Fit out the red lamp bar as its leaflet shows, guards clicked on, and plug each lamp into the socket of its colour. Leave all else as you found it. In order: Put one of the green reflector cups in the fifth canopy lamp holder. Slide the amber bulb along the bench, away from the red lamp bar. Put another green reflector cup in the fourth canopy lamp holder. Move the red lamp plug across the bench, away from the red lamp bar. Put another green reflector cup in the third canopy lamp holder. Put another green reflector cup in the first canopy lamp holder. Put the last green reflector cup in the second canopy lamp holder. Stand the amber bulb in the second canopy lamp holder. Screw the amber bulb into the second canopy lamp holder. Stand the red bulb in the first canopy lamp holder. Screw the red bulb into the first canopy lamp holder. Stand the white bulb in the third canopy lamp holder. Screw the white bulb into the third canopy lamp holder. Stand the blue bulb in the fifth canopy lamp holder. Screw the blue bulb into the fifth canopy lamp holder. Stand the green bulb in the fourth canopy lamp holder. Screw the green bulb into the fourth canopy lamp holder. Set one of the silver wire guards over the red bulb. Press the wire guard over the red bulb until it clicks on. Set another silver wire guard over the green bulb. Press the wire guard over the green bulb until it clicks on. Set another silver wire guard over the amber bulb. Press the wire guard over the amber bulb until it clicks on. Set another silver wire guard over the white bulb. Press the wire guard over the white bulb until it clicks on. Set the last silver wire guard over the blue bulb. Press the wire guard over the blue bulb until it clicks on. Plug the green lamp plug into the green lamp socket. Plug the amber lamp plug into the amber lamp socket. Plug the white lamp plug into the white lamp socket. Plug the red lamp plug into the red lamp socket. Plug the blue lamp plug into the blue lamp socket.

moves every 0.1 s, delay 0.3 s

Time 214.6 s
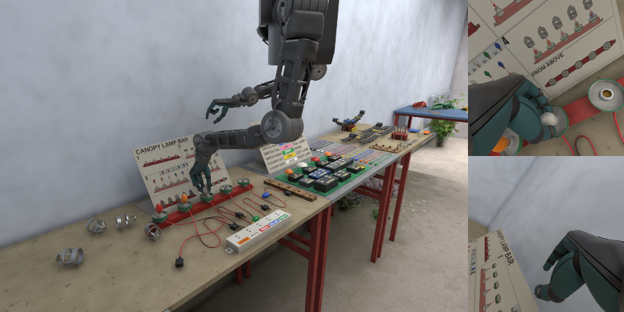C519 R471565581443581487421442482016t515525625i515569626m507544574r490540566e600510614 L466626515526594477570465438019t515470624i524436625m506436625r490460563e534546452

L500500500500504500500
L501500500500511500500m500507497r500499497
L502500501500524500500
L503500501500538500500
L504500501500549500500t501486496r500499498
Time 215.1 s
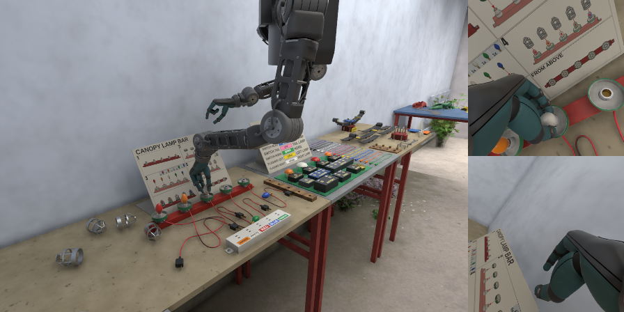C519 R471565582443581487421442482016t515525625i515569626m507544574r490540566e600510614 L466625515525594476568466435018t515470624i525436626m506437625r490460559e534546451

L504500500500554499500
L505500500500556499500t501485495i498509497m500508497r500499499
L505500499500557499500r500499499
L505500498500557499500t502483495i498510497m500509497
L505500497500557499500t503481494i498511497m499510496
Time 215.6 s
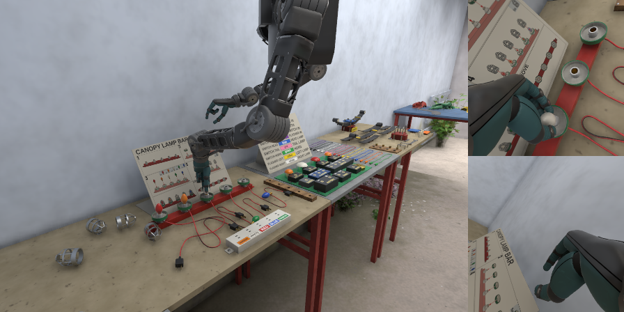C519 R471565582443581487421442482016t515525625i515569626m507544574r490540566e600510614 L466625515502594465507465406018t515470624i525436626m506436625r490458556e523543446

L505500496500557499500t503480494
L505500495500557499500
L504500495499557499500
L503500495499557499500
L503500494500557499500t504479493
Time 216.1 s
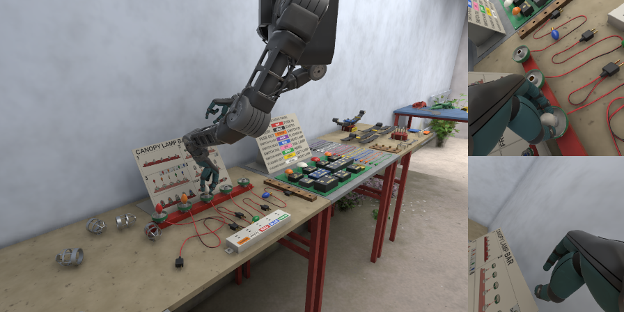C519 R471565582443581487421442482016t515525625i515569626m507544574r490540566e600510614 L466625516472594479426465443018t514470624i524437626m505437625r490457555e509538448

L502500494500557499500
L501500494500556500500
L501500494499554500500
L501499494499546500500
L501500495499533500500
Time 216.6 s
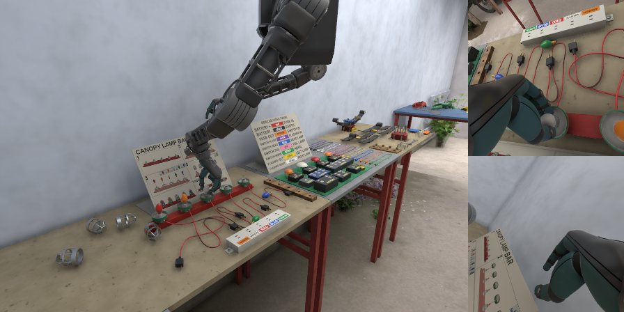C519 R471565582443581487421442482016t515525625i515569626m507544574r490540566e600510614 L466625515468594511411466530018t514471625i524438626m505438625r490457555e500533451

L501500495499520500500
hold
hold
hold
L502499496500498500500t501488497i499504498m500503498
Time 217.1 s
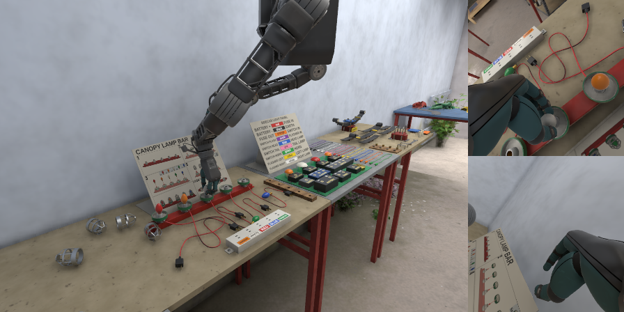C519 R471565582443581487421442482016t515525625i515569626m507544574r490540566e600510614 L466625515479594527444466576018t516472625i524439625m505439625r490457555e496529452

L502499497500494500500t500499500i500500501m500499500
L503499497500483500500t500502500i500498500m500498500
L503499499499470500500t500503500i500495500m500496500
L502500501499458500500t501506499i500490499m500491500r500501503
L501500503499450501500r500502506
L501500503500446501500m501494500r500502508
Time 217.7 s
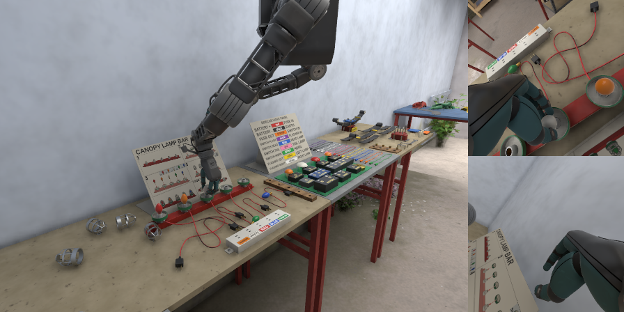C519 R471565582443581487421442482016t515525625i515569626m507544574r490540566e600510614 L467625515476594525434466567024t514476625i524438626m505438625r490457555e496530451

L501500504500446501500t500499499r500502506
L500499504500446500500t500498500r500501505
L499499505500447500500
L498500504500447501500
L498500503500447501500
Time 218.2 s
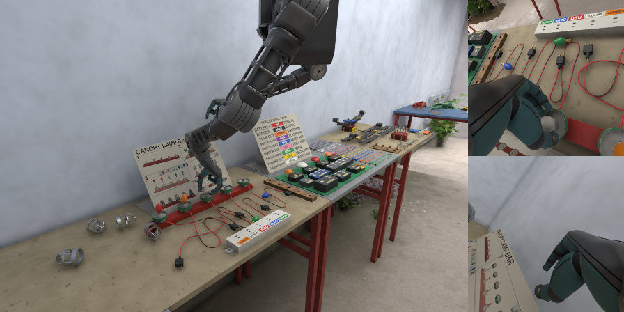C519 R471565581443581487421442482016t515525625i515569626m507544574r490540566e600510614 L467625515466594497406466493036t516480624i524428625m506429625r490460563e503534451

L498500502500446501500
L497500502500446500500t499500500
L497500502500446500500
L497499502500447500500
L497499501500447500500
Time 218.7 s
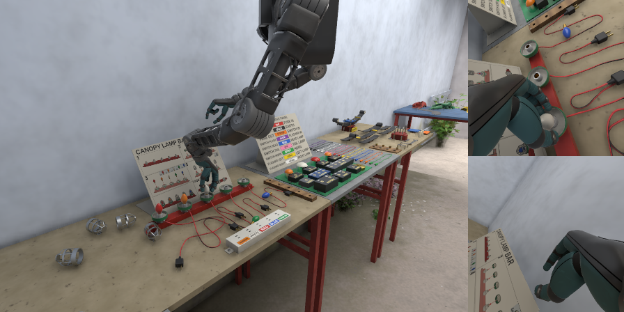C519 R471565581443581487421442482016t515525625i515569626m507544574r490540566e600510614 L467625515481594471450465421035t516478624i524428625m506429625r490460566e512539447

L497500500500447501500
L497500500500448501500
L497500499500452500500
L497499499500462500500
L498500499499475500500
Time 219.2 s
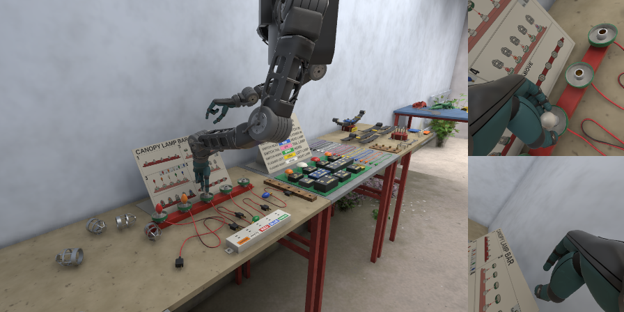C519 R471565581443581487421442482016t515525625i515569626m507544574r490540566e600510614 L466625515512594468533466412035t515478624i524428625m506429625r490460566e524543447

L500500500499487500500
hold
hold
hold
Lt500495500i500504500m500504500
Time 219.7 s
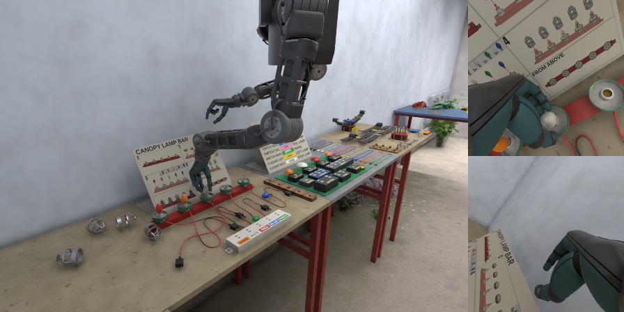C519 R471565582443581487421442482016t515525625i515569626m507544574r490540566e600510614 L466625515526594477571465438035t515478624i524428625m506429625r490460566e533546451

hold
Lt500495500i500504500m500504500
Lt500496500i500504500m500504500
Lt500496500i500504500m500504500
Lt500496500i500504500m500504500
Lt500496500i500499500m500499500
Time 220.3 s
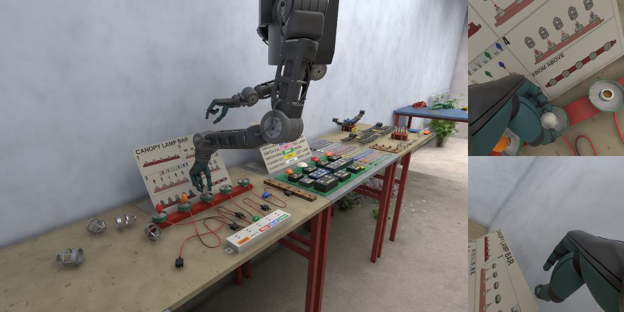C519 R471565581443581487421442482016t515525625i515569626m507544574r490540566e600510614 L466625515526594477570465438027t515474624i524432625m506432625r490460566e534546451

Lt500496499i499502499m500502499
Lt501487496i499507498m500506498r500499498
Lt502478492i498513497m500512496r500500497
Lt503477491i498514496m499512495
Lt503477491m499512495r500500497
Lm499512495r500500497
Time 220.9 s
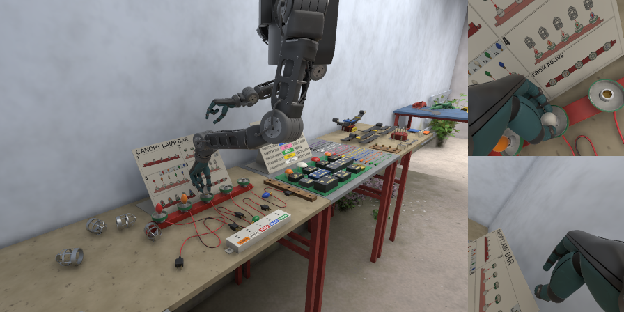C519 R471565581443581487421442482016t515525625i515569626m507544574r490540566e600510614 L466625515526594477570465438020t515469624i524434625m506435625r490460565e534546451

Li498513496
L500500500500504500500r500500497
L501500500500511500500
L502500501500524500500
L503500501500538500500t501477492r500499498
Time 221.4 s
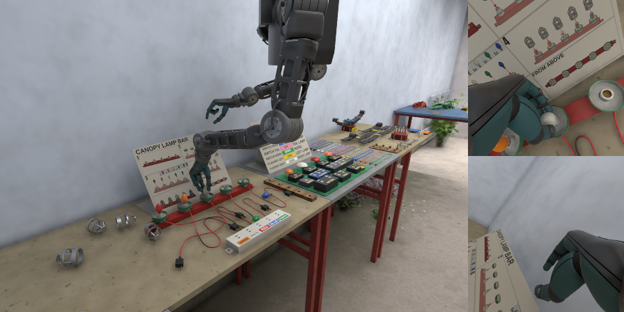C519 R471565581443581487421442482016t515525625i515569626m507544574r490540566e600510614 L466625515526594477570465438018t515468624i524435625m505436625r490460560e534546451

L504500501500549500500
L505500501500554499500
L505500500500556499500r500499499
L505500499500557499500
L506501498500557499500
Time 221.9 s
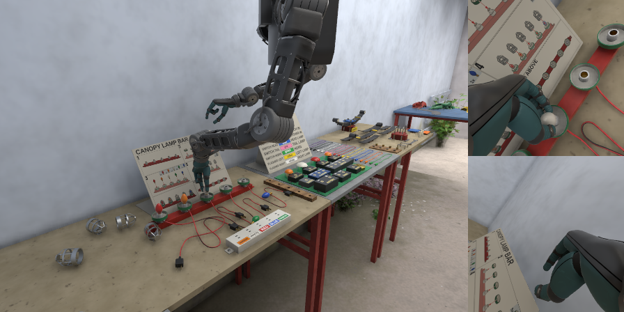C519 R471565582443581487421442482016t515525625i515569626m507544574r490540566e600510614 L466625515508594466525465410018t515468624i524435625m505436625r490459557e526544447

L505501497500557499500r500499499
L505500496500557499500
L505500495500557499500
L504501494500557499500
L504501494499557499500
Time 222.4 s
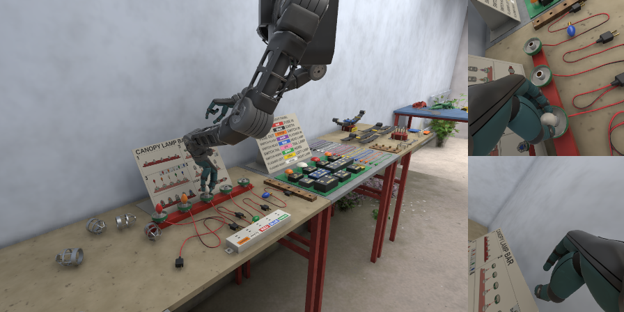C519 R471565582443581487421442482016t515525625i515569626m507544574r490540566e600510614 L466625516477594474439465429018t514469624i523435625m505436625r490457556e511538447

L503500494499557499500
L502500493499557499500t505476491
L502501493500556499500
L501501493499554500500
L501500493499546500500m501509497
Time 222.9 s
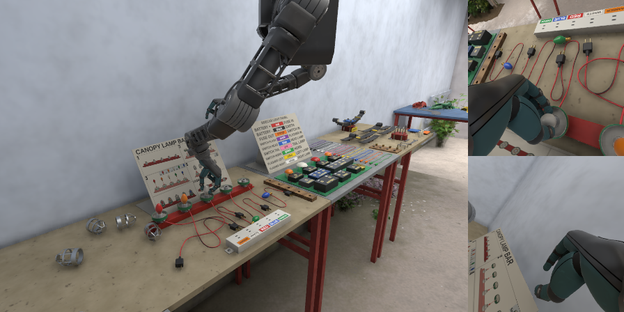C519 R471565582443581487421442482016t515525625i515569626m507544574r490540566e600510614 L466625515466594505407465512018t513470624i523436625m505437625r490457556e502533451

L500501494499533500500t499474490i499510497m501507497
L500501494499520500500
L500501495499509500500
Lt495474490
hold
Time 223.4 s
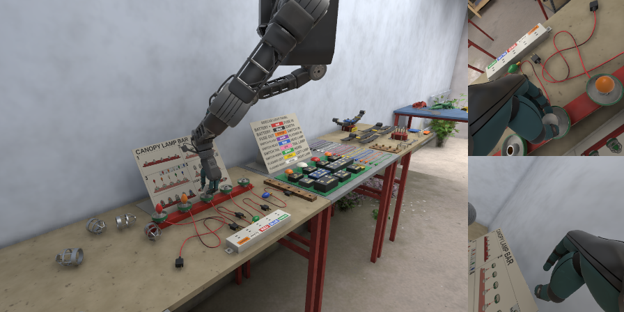C519 R471565582443581487421442482016t515525625i515569626m507544574r490540566e600510614 L467625516478594527441465573017t520471625i523437625m506440624r490457556e496529451

Lt494474490
L500501495499501501500
L500501495499504501500t493474490m500505497
L500501495499509500500
L500501495499516500500
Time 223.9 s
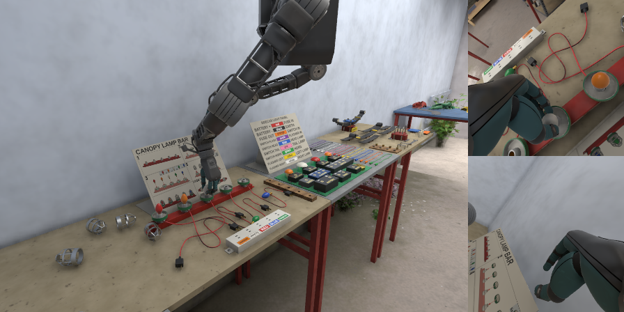C519 R471565582443581487421442482016t515525625i515569626m507544574r490540566e600510614 L467625515480594528444466576017t519471625i524437625m506440624r490457556e495529451

L500501495499522500500t492474490e483484500
L500501495500521501500e472474504
L501501496500516500500t490474490i499508498e470470508
L503502496500509500500e481480507
Li500504499m501507498
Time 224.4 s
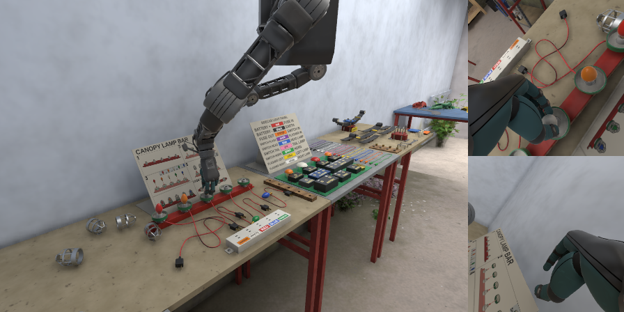C519 R471565582443581487421442482016t515525625i515569626m507544574r490540566e600510614 L466625515487594532464466587017t519471625i523439624m505439624r490457556e493527451

hold
Lt490474490
hold
Lt493485495i499502499m500504498
Lt499499500i499500500m500501500
Lt500502500i500498500m500498500
Lt500503500i501496501m500495501
Lt498506499i501490501m500489501r500501502
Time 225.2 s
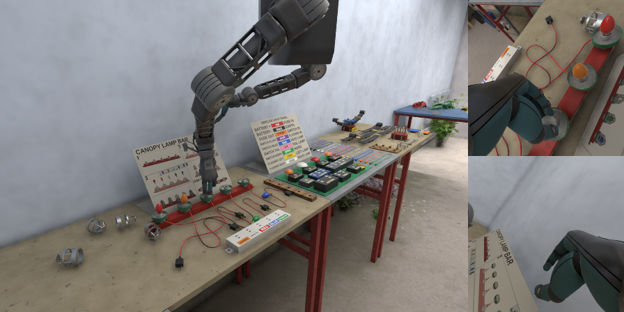C519 R471565582443581487421442482016t515525625i515569626m507544574r490540566e600510614 L466625515490594533473465590016t519471625i524441624m506438624r490457556e484518454

L503500501500500500500t495508499i500487501m500489501r500501505
L502500501t493507499m500491501r500501505
Lt493505499i500493500r500501505
Lt498500500i500497500m500498500r500501505
Lt500498500r500501505
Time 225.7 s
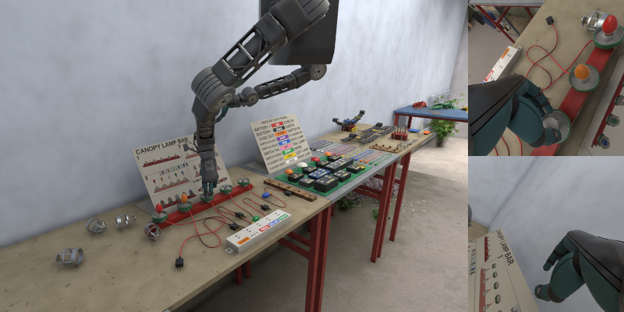C519 R471565581443581487421442482016t515525625i515569626m507544574r490540566e600510614 L467625514490594533474466590035t519480625i524432625m506430625r490458558e484518453

L500499501
L500497500
L500494500
L500490500
L501485499500499500500
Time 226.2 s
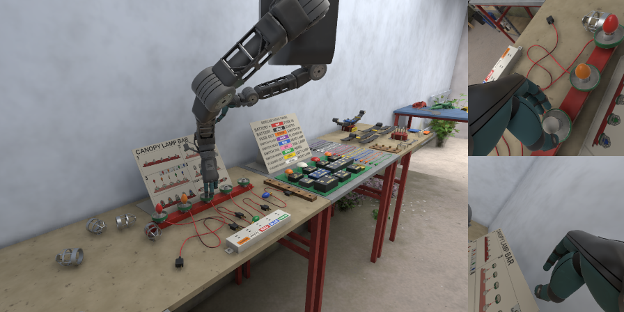C519 R471565581443581487421442482016t515525625i515569626m507544574r490540566e600510614 L467625514490594533474466590043t514482624i524425625m506425625r490459565e484518453

L503482497499496501500
L506480494498492502500
L510481491497486502500
L515483486496480503500
L520487481494474504500
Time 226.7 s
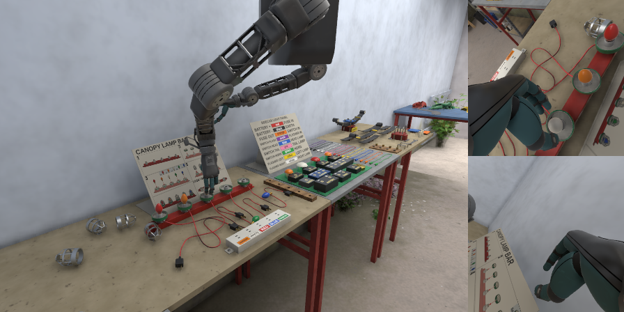C519 R471565581443581487421442482016t515525625i515569626m507544574r490540566e600510614 L467619514489594532472466590042t514482624i524425625m506425625r490459566e483516450

L523489479493470504500
L524490479493468504500
L522491479493470503500
L518493482493474502500
L514495487494480501500
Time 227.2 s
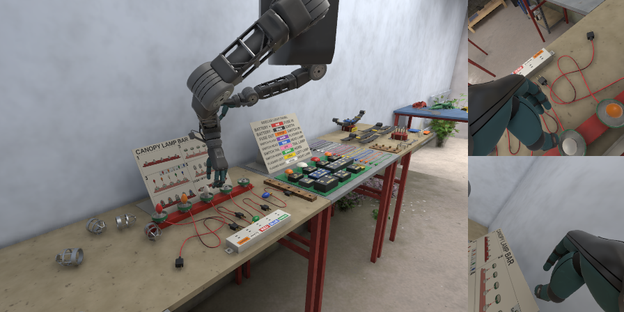C519 R471565581443581487421442482016t515525625i515569626m507544574r490540566e600510614 L475611506474595518443470576042t514482624i524425625m506425625r490459566e484515442

L509496492496486501500
L506497495498492500500
L502499497
hold
L500501500500500500500
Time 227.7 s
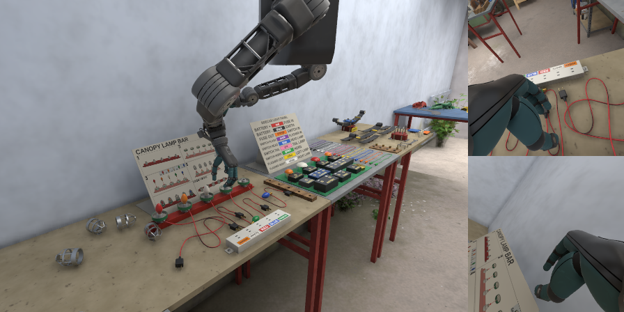C519 R471565581443581487421442482016t515525625i515569626m507544574r490540566e600510614 L483608497468595496418474550042t514482624i524425625m506425625r490459566e487518436

L500500500
hold
B494495500
B482485500
B469475500
B462468500
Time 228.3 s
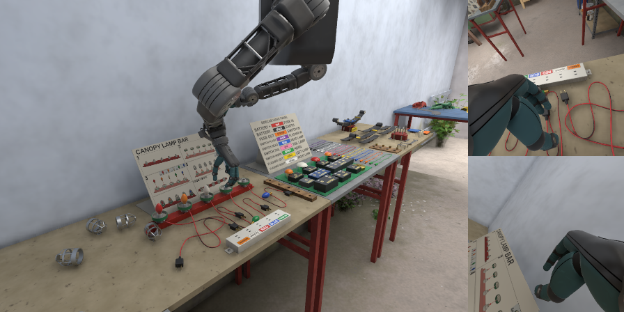C519 R471565581443581487421442482016t515525625i515569626m507544574r490540566e600510614 L484608496468595495416474548042t514482624i524425625m506425625r490459566e488518435

B462468499
B468474499
B481484500
hold
hold
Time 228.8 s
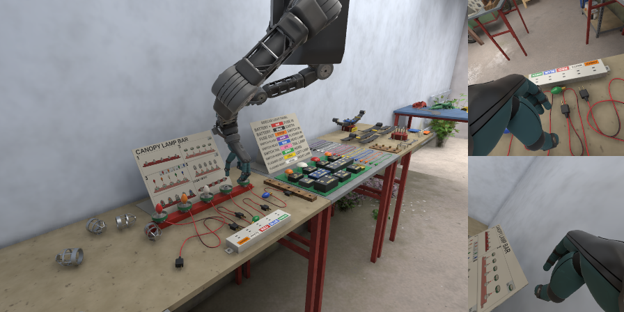C519 R485565594443581487421442482016t515525625i515569626m507544574r490540566e613510626 L497608509468595495416474548042t514482624i524425625m506425625r490459566e501518447

hold
hold
hold
hold
hold
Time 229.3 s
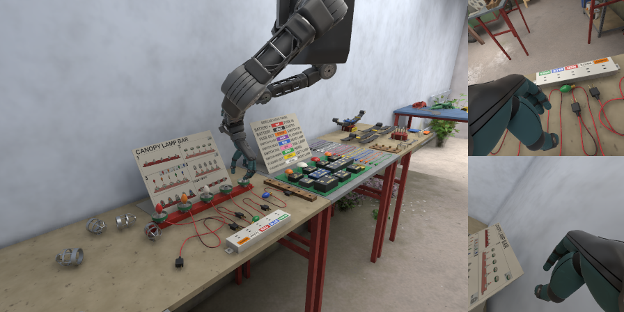C519 R489565598443581487421442482016t515525625i515569626m507544574r490540566e618510631 L501608512468595494416474548042t514482624i524425625m506425625r490459566e505518452

hold
L501498501499497500500
L502495501498493500500
L504490502497486500500
L505486503495480500500
L508484505493474499500
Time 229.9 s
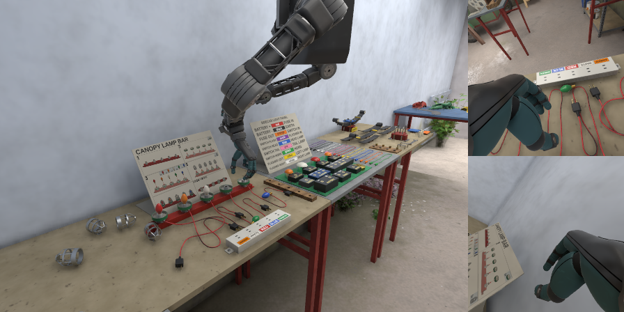C519 R489565598443581487421442482016t515525625i515569626m507544574r490540566e618510631 L502607513468595494415475547042t514482624i524425625m506425625r490459566e505518452

L511483507492469499500
L515486507491466498500
L517489506491464496500
L520494508492464495500
L521498508493464495500
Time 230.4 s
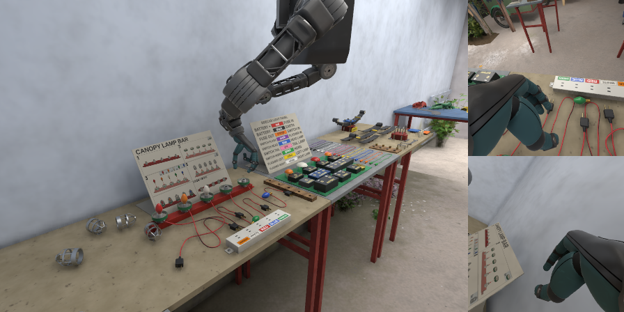C519 R489565598443581487421442482016t515525625i515569626m507544574r490540566e618510631 L505601514475594475404478515042t514482624i524425625m506425625r490459566e507520452

L521501508494464494500
L520504506494464493500
L516509504495464493500
L513514503496464492500e520508482
L508520501497463492500
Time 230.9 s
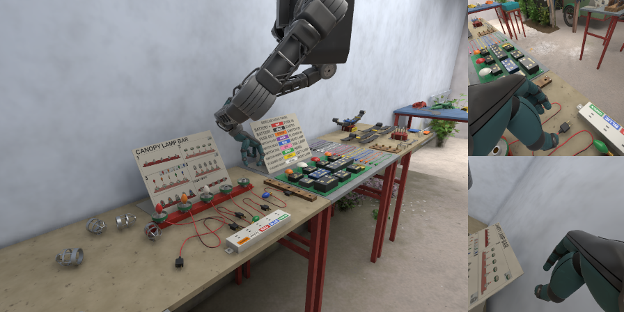C519 R489565598443581487421442482016t515525625i515569626m507544574r490540566e618510631 L516598517506590456411485457042t514482624i524425625m506425625r490459566e514525450

L505525500498463492500
L503529499500463492500
L502531498501464492500
L501532497501464492500
L502532497502463492500
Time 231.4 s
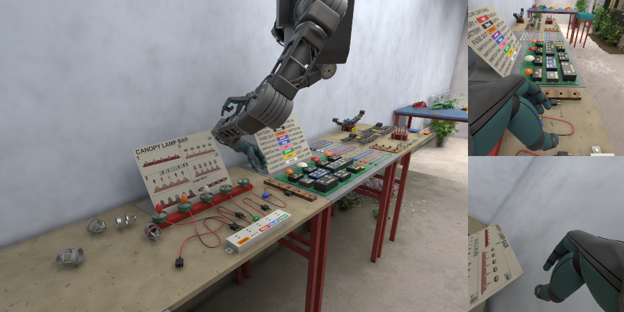C519 R489565598443581487421442482016t515525625i515569626m507544574r490540566e618510631 L523605519544583467452491413042t514482624i524425625m506425625r490459566e525530442

L503532498504463492500
L503531497504465493500
L503527498504469495500
L503522498503474496500
L502515498503482498500e519503500
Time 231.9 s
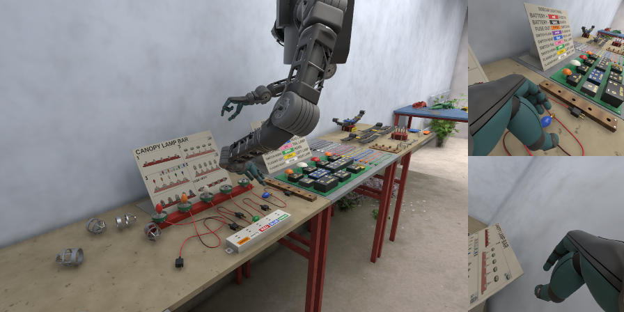C519 R489565598443581487421442482016t515525625i515569626m507544574r490540566e618510631 L525621519566575506513497401042t514482624i524425625m506425625r490459566e541535436

L501510500502489499500
L500504500501494500500
hold
R500500500 L501500500
hold
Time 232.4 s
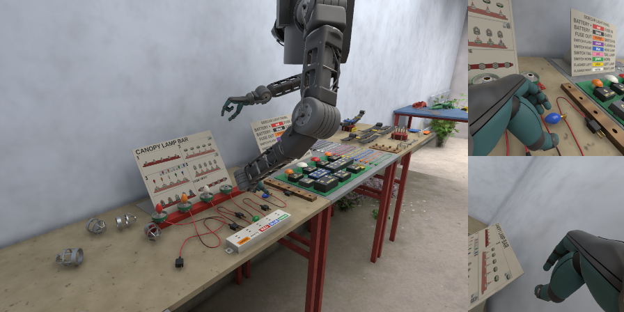C519 R489565598443581487421442482016t515525625i515569626m507544574r490540566e618510631 L526631519562570536550500414042t514482624i524425625m506425625r490459566e554537436

hold
L501502504
L501504509
L503508518
L504511522
